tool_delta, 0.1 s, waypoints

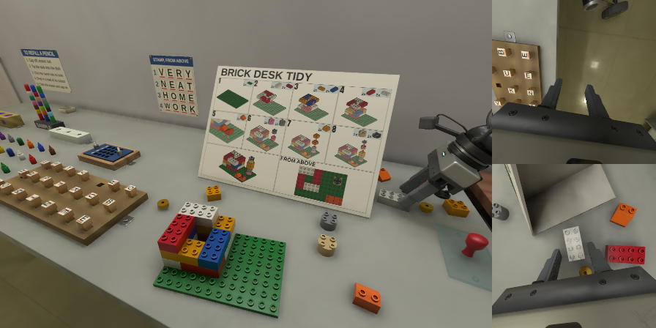R 352 301 389, -38 89 25, 55 0 83, 50. L -379 214 210, 0 100 0, -50 0 -87, 44. Base. Head 0 30. Camera 336, 0 50 87, 100 0 0

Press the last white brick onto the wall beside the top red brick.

R495501511500500500500 L500501500500500501501 B500500500 E495498
